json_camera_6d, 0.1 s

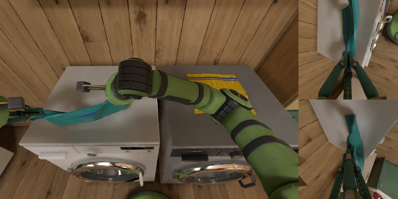R -122 -13 471, -41 11 91, 48 87 11, 5. L -345 41 421, 25 11 96, 61 75 -24, 6. Camera 556, 0 -65 -76
{"right": {"position": [-0.122, -0.013, 0.471], "rotation": [0.774, -0.485, 0.408, 0.484, 0.868, 0.113], "gripper": 0.005}, "left": {"position": [-0.345, 0.041, 0.421], "rotation": [0.749, -0.651, -0.124, 0.613, 0.752, -0.245], "gripper": 0.006}}

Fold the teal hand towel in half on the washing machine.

{"right": {"position": [-0.115, -0.037, 0.418], "rotation": [0.782, -0.476, 0.403, 0.454, 0.877, 0.155], "gripper": 0.000}, "left": {"position": [-0.339, 0.016, 0.372], "rotation": [0.733, -0.648, -0.205, 0.613, 0.761, -0.213], "gripper": 0.004}}
